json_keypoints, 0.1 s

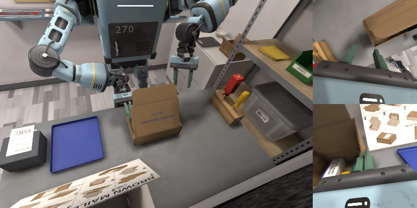R 521 -127 102, 99 1 -17, 2 -100 2, 2. L 481 115 215, 38 -4 -92, -61 -76 -22, 50. Base. Camera 903 -222 673, -57 31 -76, 34 93 12
{"right": {"points": [402.6, -128.2, 122.2, 520.7, -115.6, 101.8, 521.0, -137.8, 102.2]}, "left": {"points": [434.6, 120.5, 325.7, 459.2, 88.6, 207.3, 502.3, 141.8, 222.7]}, "base": [0.0, 0.0, 0.000]}

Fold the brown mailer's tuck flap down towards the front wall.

{"right": {"points": [403.2, -128.0, 121.7, 521.2, -117.2, 100.6, 521.4, -137.2, 101.1]}, "left": {"points": [472.8, 123.0, 343.5, 474.9, 96.5, 221.4, 530.6, 137.5, 233.6]}, "base": [0.2, 0.1, 0.000]}
